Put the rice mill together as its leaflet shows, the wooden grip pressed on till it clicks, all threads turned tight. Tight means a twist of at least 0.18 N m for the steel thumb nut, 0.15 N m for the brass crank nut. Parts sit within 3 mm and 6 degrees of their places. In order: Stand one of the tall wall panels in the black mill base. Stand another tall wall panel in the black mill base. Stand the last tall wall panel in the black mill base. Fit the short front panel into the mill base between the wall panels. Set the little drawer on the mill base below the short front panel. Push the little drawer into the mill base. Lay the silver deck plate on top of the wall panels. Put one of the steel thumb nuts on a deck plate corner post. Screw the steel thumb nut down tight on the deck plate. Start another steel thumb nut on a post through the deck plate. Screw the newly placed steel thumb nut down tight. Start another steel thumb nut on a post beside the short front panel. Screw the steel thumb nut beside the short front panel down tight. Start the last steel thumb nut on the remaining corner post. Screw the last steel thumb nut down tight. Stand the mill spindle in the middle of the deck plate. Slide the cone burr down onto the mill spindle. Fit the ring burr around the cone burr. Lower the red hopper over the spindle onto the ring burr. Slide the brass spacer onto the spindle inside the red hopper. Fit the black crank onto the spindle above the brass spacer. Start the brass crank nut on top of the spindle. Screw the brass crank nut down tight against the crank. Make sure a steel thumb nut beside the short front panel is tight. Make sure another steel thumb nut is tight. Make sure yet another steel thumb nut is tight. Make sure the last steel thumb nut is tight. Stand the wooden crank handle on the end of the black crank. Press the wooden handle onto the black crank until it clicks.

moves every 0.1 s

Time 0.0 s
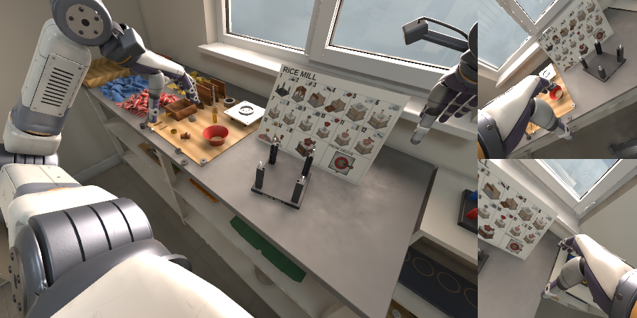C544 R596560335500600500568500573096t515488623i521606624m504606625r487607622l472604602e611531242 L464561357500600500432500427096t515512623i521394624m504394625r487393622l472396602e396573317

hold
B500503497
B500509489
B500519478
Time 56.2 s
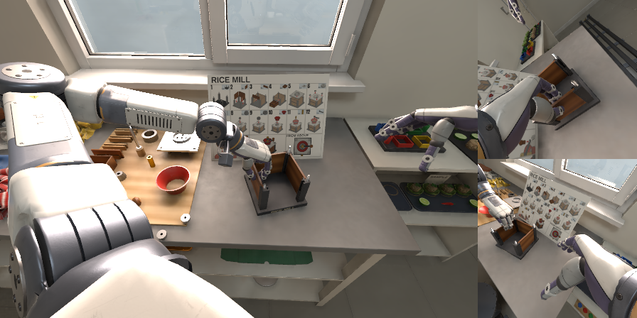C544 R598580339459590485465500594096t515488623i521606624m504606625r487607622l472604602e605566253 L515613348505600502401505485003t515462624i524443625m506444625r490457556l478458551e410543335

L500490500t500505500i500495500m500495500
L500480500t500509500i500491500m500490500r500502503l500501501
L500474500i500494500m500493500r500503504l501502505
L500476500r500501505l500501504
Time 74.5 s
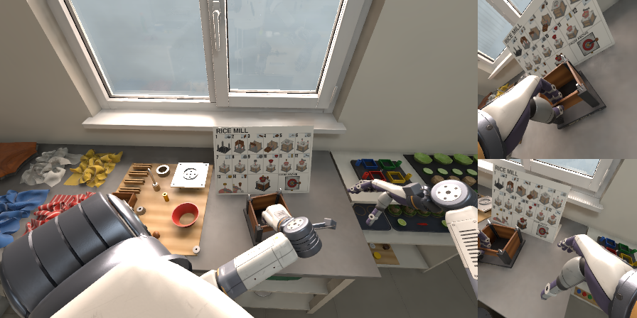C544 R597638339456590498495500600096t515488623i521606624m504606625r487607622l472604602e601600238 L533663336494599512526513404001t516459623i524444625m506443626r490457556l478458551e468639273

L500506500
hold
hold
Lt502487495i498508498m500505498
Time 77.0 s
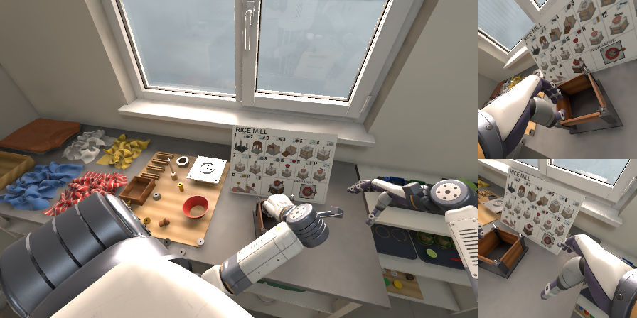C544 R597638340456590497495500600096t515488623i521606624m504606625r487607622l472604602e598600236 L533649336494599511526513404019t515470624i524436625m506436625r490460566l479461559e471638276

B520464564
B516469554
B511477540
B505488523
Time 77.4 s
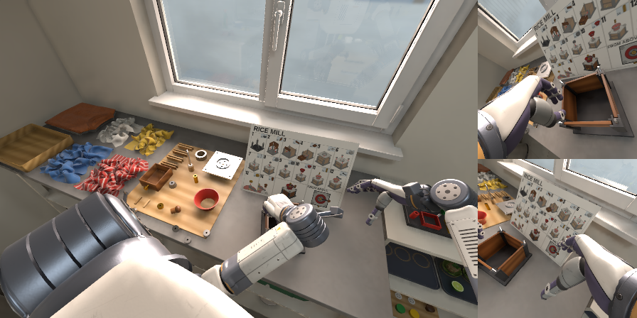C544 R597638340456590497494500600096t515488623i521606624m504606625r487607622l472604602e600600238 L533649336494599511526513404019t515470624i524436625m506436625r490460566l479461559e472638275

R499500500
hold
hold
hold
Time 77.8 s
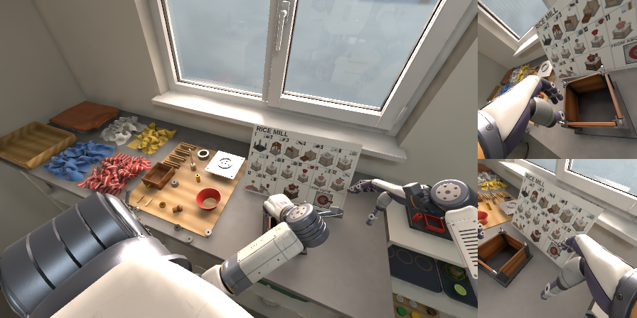C544 R598638339457590497495500600096t515488623i521606624m504606625r487607622l472604602e602600238 L533649336494599511526513404019t515470624i524436625m506436625r490460566l479461559e473638275

hold
hold
hold
hold
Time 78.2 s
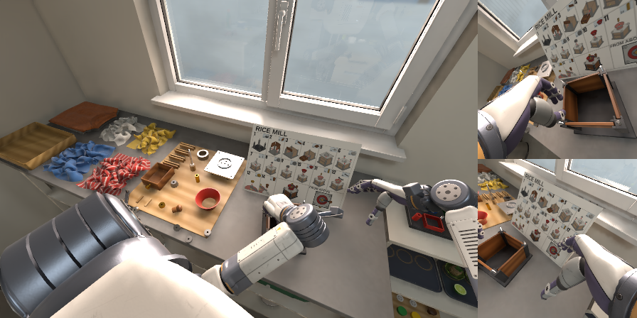C544 R597638339456590498495500600096t515488623i521606624m504606625r487607622l472604602e601600238 L533649336494599511526513404019t515470624i524436625m506436625r490460566l479461559e472638275

B500500501
B500500511
B500500528
B500500545
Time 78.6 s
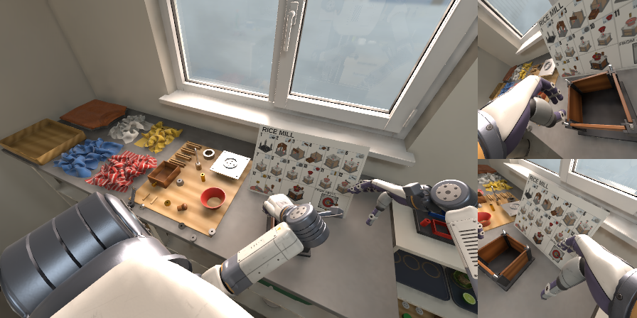C544 R597638340456590498495500600096t515488623i521606624m504606625r487607622l472604602e601600237 L533649336494599512526513404019t515470624i524436625m506436625r490460566l479461559e473638276

B500500556
B500500558
B500500550
B500500535
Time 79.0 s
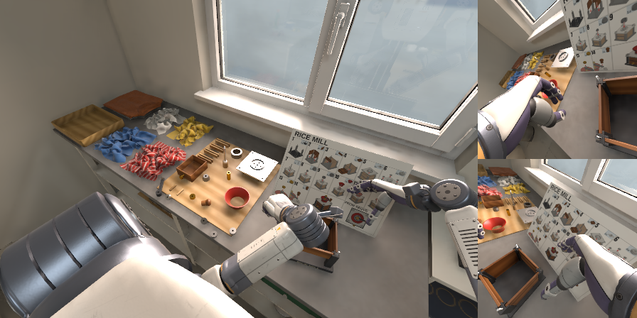C544 R597638339456590497494500600096t515488623i521606624m504606625r487607622l472604602e602600236 L533649336494599511526512404019t515470624i524436625m506436625r490460566l479461559e474638275

hold
hold
hold
hold
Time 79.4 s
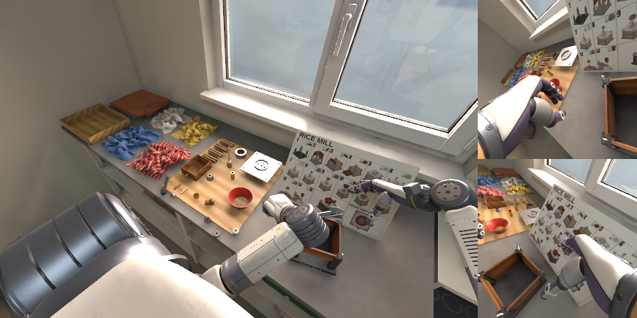C544 R597638340456590498495500600096t515488623i521606624m504606625r487607622l472604602e601600238 L533649336494599512526513404019t515470624i524436625m506436625r490460566l479461559e472638275

hold
L499498501
L500488500
L500476500
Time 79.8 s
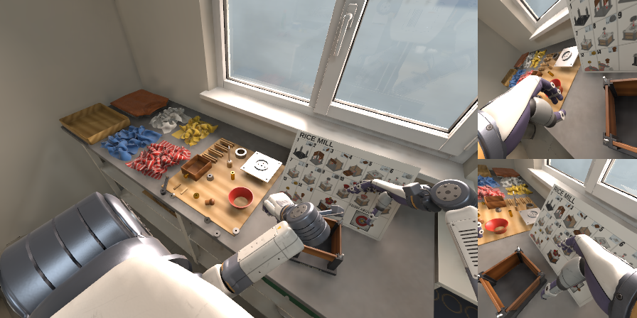C544 R597638339456590498495500600096t515488623i521606624m504606625r487607622l472604602e601600238 L533647336494599511526513404019t515470624i524436625m506436625r490460566l479461559e473638275

L501471499
L500473500
L500483500
hold
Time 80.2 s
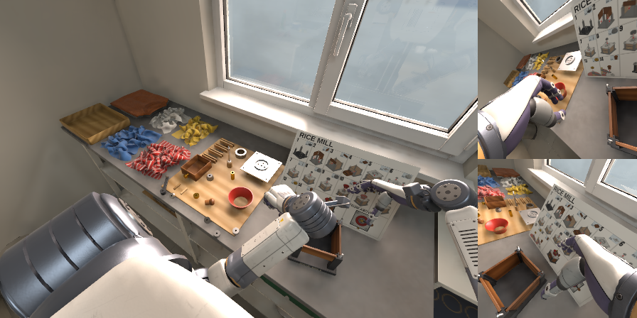C544 R597638339456590498495500600096t515488623i521606624m504606625r487607622l472604602e601600238 L533638336494599512526513404019t515470624i524436625m506436625r490460566l479461559e478637278

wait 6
L500500499
hold
hold
hold
L500500501
L499501503500500501500
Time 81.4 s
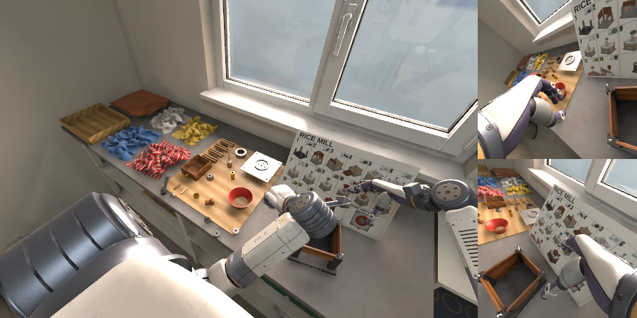C544 R597638340456590498495500600096t515488623i521606624m504606625r487607622l472604602e601600238 L533638336494599511526513404019t515470624i524436625m506436625r490460566l479461559e478637278

L496501508499500502500
L493501514499501503500
L490501520498501505500e501499509
L486501526497502507500e502498510
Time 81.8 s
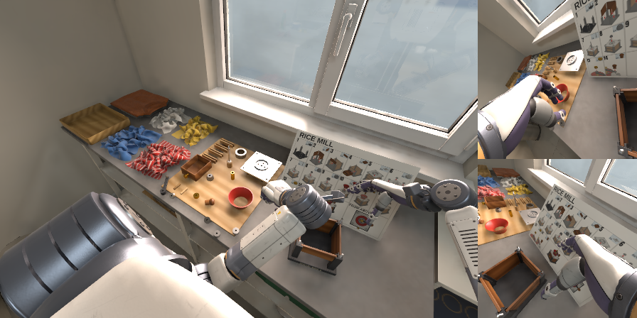C544 R597638340456590498495500600096t515488623i521606624m504606625r487607622l472604602e601600238 L530638341489599510524512404019t515470624i524436625m506436625r490460566l479461559e478637280

L482501531496502508500e503498512
L477501536495502508500e502497515
L473501540494502509500e502497517
L468500543493503509500e502495519
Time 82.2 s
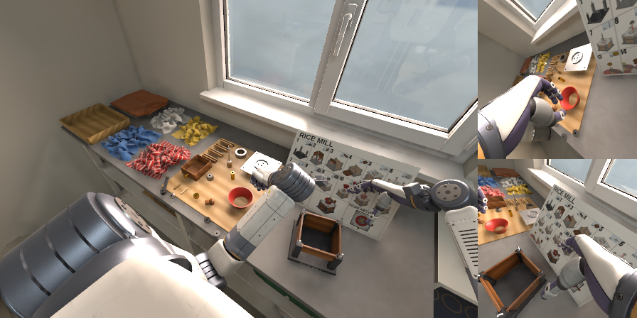C544 R597638340456590498495500600096t515488623i521606624m504606625r487607622l472604602e601600238 L521639355478598503520507402019t515470624i524436625m506436625r490460566l479461559e479636286

L463499545492503509500e502495521
L457499546491504508500e502494522
L453498546490504507500e502493523
L449499545489505506500e502492524
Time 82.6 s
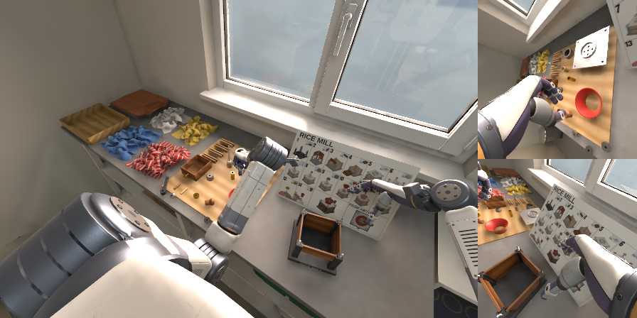C544 R597638339456590498495500600096t515488623i521606624m504606625r487607622l472604602e601600238 L506638370469595493516498401019t515470624i524436625m506436625r490460566l479461559e480633294

L445499544488506504500e501491525
L442499541488507502500e501490525
L439500537488508500500e501489525
L438502533489509498500e500488525
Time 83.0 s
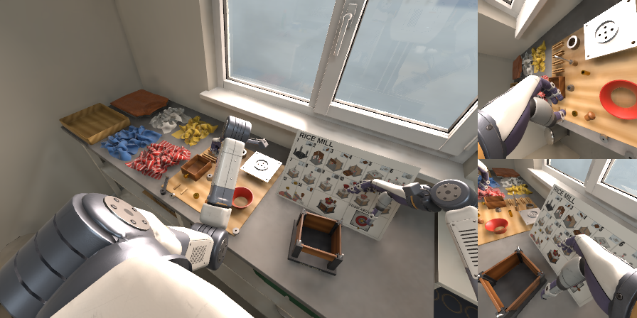C544 R597638339456590498495500600096t515488623i521606624m504606625r487607622l472604602e601600238 L481638387465591479506480402019t515470624i524436625m506436625r490460566l479461559e481629304

L437505529490510496500e500487525
L439507524491511493500e500486524
L441511519493512491500e500486524
L445513515495513489500e499486523
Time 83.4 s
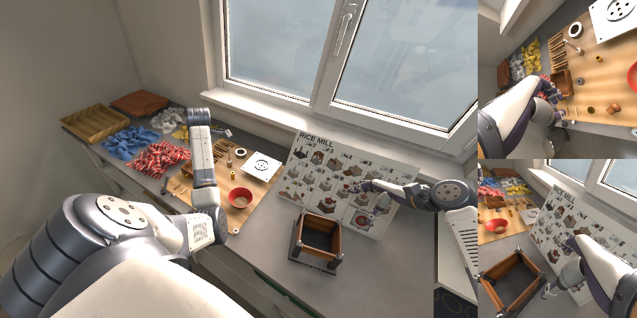C544 R597638339456590498495500600096t515488623i521606624m504606625r487607622l472604602e601600238 L458641396471592473489469406019t515470624i524436625m506436625r490460566l479461559e481624314

L450517511498513488500e499486522
L456518509500514488500e499485521
L462521506503514487500e499485519
L469522505506513487500e499484518
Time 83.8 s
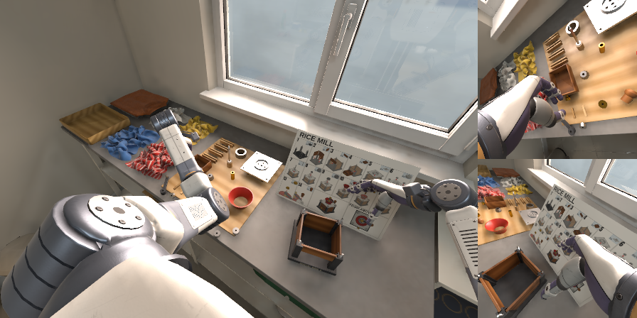C544 R597638339456590498495500600096t515488623i521606624m504606625r487607622l472604602e601600238 L442649400482596478467473409019t515470624i524436625m506436625r490460566l479461559e480618322

L475524504508512486500e499485517
L482524505510511487500e499485516
L488523505511510488500e499486515
L494521505512509490500e499487513
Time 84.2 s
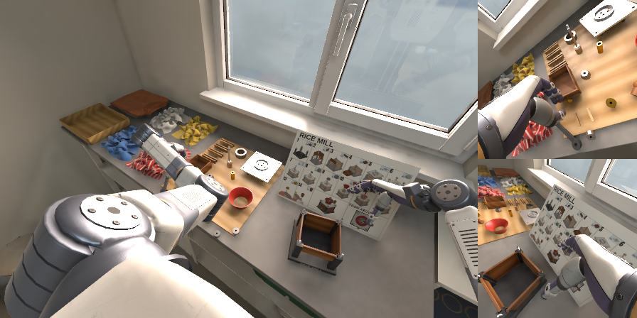C544 R597638339456590498495500600096t515488623i521606624m504606625r487607622l472604602e601600238 L437658402497600492452492413019t515470624i524436625m506436625r490460566l479461559e480612329

L498519505513507490500e499488512
L501517506513506491500e499489510
L503515506513504492500e499489510
L505513506512503494500e500490508
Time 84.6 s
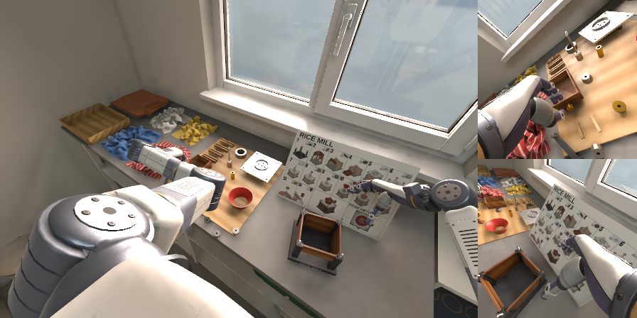C544 R597638340456590498495500600096t515488623i521606624m504606625r487607622l472604602e601600238 L438664405509599509445512417019t515470624i524436625m506436625r490460566l479461559e479608333

L506511506511502495500e500491507
L507508506509502496500e499493506
L506506506508501496500e499494505
L505505505506501497500e500496503
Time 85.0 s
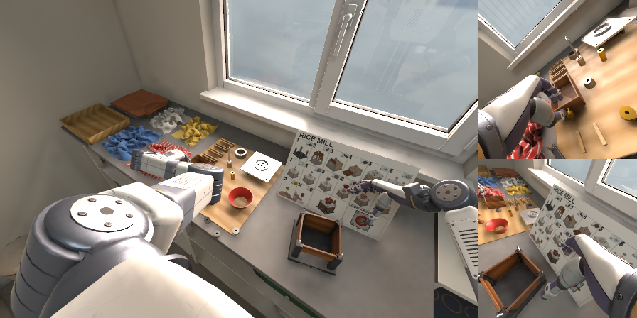C544 R597638340456590498495500600096t515488623i521606624m504606625r487607622l472604602e601600238 L440667408515597520445526421019t515470624i524436625m506436625r490460566l479461559e479605335

L503503503504500498500e500497503
L502502501502500499500
L501500500501500500500
hold
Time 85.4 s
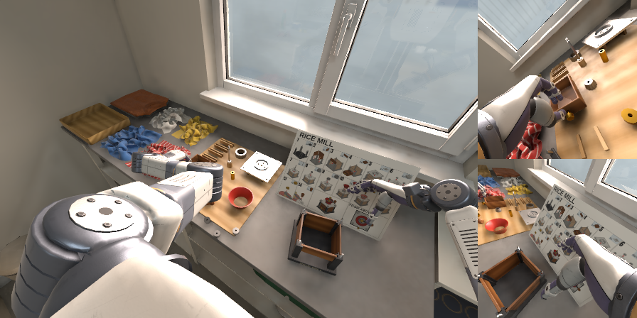C544 R597638340456590498495500600096t515488623i521606624m504606625r487607622l472604602e601600238 L441668409516596523445528421019t515470624i524436625m506436625r490460566l479461559e479604336

L500500500
hold
Lt500503500i500498500m500498500
R503499492500501500500 Lt500512500i500489500m500489500
R508498479500503500500
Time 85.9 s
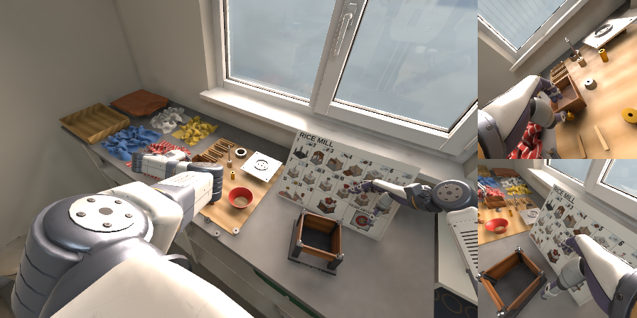C544 R597637339456590498495500600096t515488623i521606624m504606625r487607622l472604602e601600237 L441668409516596523445528421027t515474624i524432625m506433625r490460566l479461559e479604336

R515497462500505500500 Lt500508500
R521496449500507500500
R523496441500507500500
R524495439500508500500
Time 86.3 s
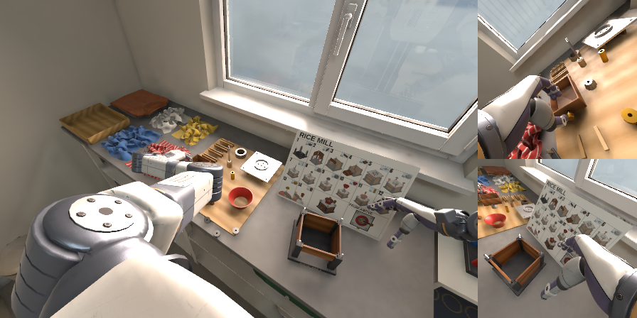C544 R605636319457590502504500600096t515488623i521606624m504606625r487607622l472604602e607606219 L441668409516596523445528422042t515482624i524425625m506425625r490460566l479461559e479604336

R523495440500508501500
R523495441500508501500
R523495441500507501500
R523495441499507500500
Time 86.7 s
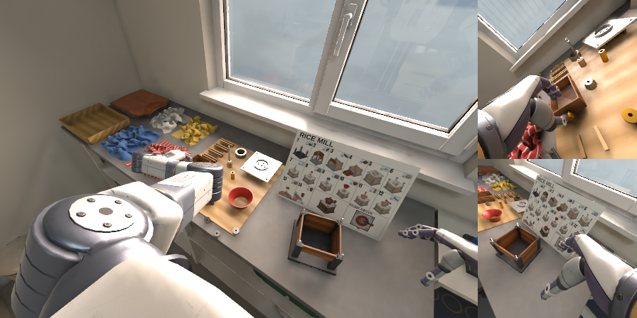C544 R614634296457590507515499599096t515488623i521606624m504606625r487607622l472604602e611608194 L441668409516596523445528421042t515482624i524425625m506425625r490460566l479461559e479604336

R520496448499506500500
R515497459499505500500
R509498475500503500500
hold
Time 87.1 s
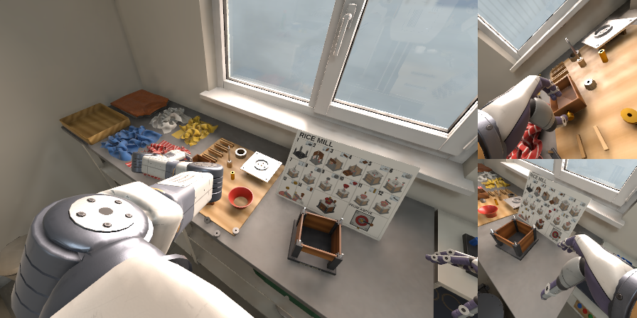C544 R619633282458590510521499598096t515488623i521606624m504606625r487607622l472604602e612605178 L441668409516596523445528422042t515482624i524425625m506425625r490460566l479461559e479604336

hold
R501501501
hold
hold
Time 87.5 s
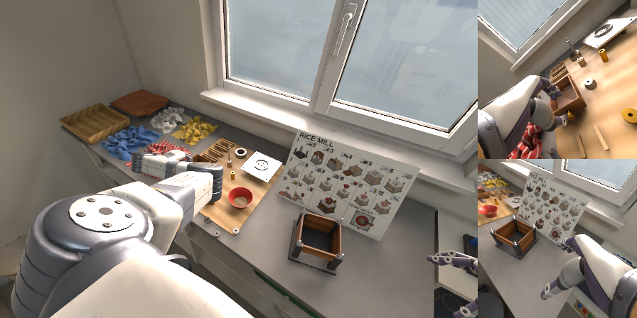C544 R620633282458590509521500598096t515488623i521606624m504606625r487607622l472604602e612605177 L441668409516596523445528421042t515482624i524425625m506425625r490460566l479461559e479604336

Le497513490
Le493526479
L500501500e489534472
Le485532472
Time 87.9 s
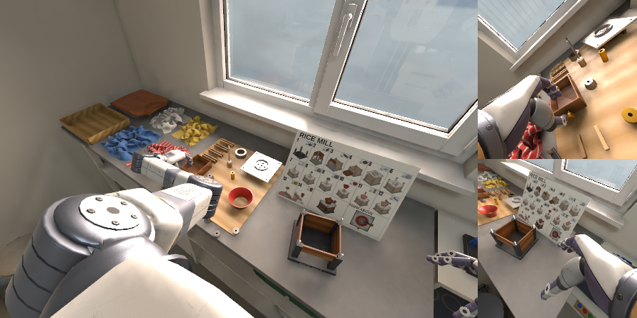C544 R620633282458590509521500598096t515488623i521606624m504606625r487607622l472604602e612605177 L441668409516596523445528421042t515482624i524425625m506425625r490460566l479461559e477612330

Le481530471
Le478527471
Le474524472
Le471521473
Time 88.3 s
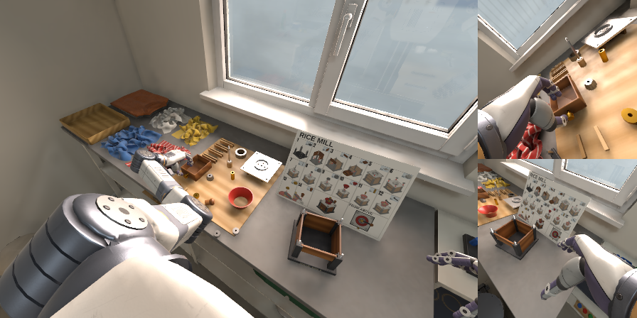C544 R620633282458590509521500598096t515488623i521606624m504606625r487607622l472604602e612605177 L441668409516596523445528421042t515482624i524425625m506425625r490460566l479461559e468623319

Le468518474
Le465515475
L500500500e472509481
Le485504490
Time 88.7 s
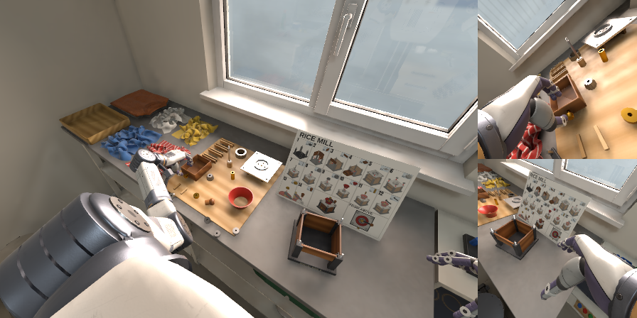C544 R620633282458590509521500598096t515488623i521606624m504606625r487607622l472604602e612605177 L441668409516596523445528421042t515482624i524425625m506425625r490460566l479461559e456628310

hold
hold
R500500500
hold
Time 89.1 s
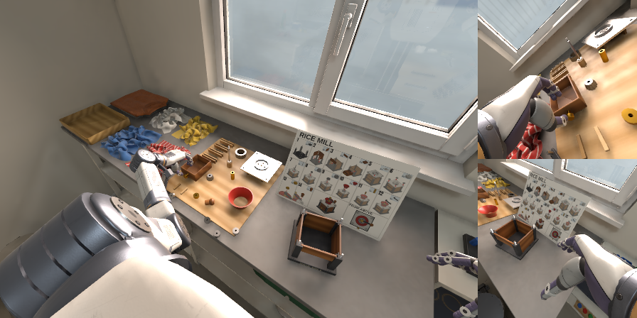C544 R620633282458590509521500598096t515488623i521606624m504606625r487607622l472604602e612605177 L441668409516596523445528421042t515482624i524425625m506425625r490460566l479461559e455628309

L500502500499500501500
L500505500496500503500
L500511501494500504500
L500517501494500504500
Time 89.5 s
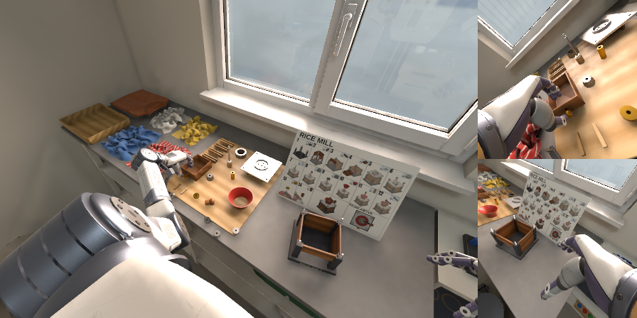C544 R620633282458590509521500598096t515488623i521606624m504606625r487607622l472604602e612605177 L441670409513597519444523420042t515482624i524425625m506425625r490460566l479461559e455628310

L500520501
L500518501
L500513500
L500507500500500501500
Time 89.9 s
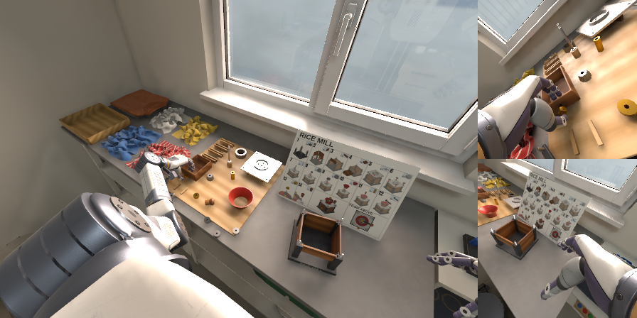C544 R620633282458590509521500598096t515488623i521606624m504606625r487607622l472604602e612605177 L441677409512598516444520420042t515482624i524425625m506425625r490460566l479461559e454627311

hold
L500500500
hold
Lt500495500i500504500m500504500
Lt500488500i500511500m500511500
